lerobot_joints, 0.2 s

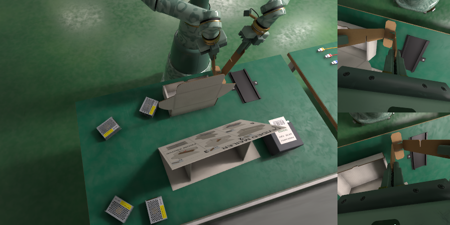R joints 31 23 -63 86 72 -83 74, 371 -69 999, 0 28 -96, 0 96 28, 3. L joints 29 22 -60 85 71 -84 73, 369 66 996, 0 -28 -96, 0 96 -28, 3. Torso joints 626. Base. Camera 914 -446 1737, -41 14 -90, 27 96 3
{"right_j1.pos": 30.8, "right_j2.pos": 23.1, "right_j3.pos": -62.7, "right_j4.pos": 85.8, "right_j5.pos": 71.8, "right_j6.pos": -83.2, "right_j7.pos": 73.9, "right_grip.pos": 3, "left_j1.pos": 28.9, "left_j2.pos": 21.8, "left_j3.pos": -60.2, "left_j4.pos": 85.2, "left_j5.pos": 70.7, "left_j6.pos": -84.4, "left_j7.pos": 72.9, "left_grip.pos": 3, "t1.pos": 625.7, "forward.pos": 0.0, "left.pos": 0.0, "turn_left.pos": 0.0}

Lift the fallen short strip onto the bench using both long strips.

{"right_j1.pos": 30.5, "right_j2.pos": 21.4, "right_j3.pos": -62.4, "right_j4.pos": 80.5, "right_j5.pos": 70.7, "right_j6.pos": -79.3, "right_j7.pos": 69.2, "right_grip.pos": 3, "left_j1.pos": 28.8, "left_j2.pos": 19.9, "left_j3.pos": -59.9, "left_j4.pos": 79.6, "left_j5.pos": 69.6, "left_j6.pos": -80.3, "left_j7.pos": 68.1, "left_grip.pos": 3, "t1.pos": 625.7, "forward.pos": 0.0, "left.pos": 0.0, "turn_left.pos": 0.0}
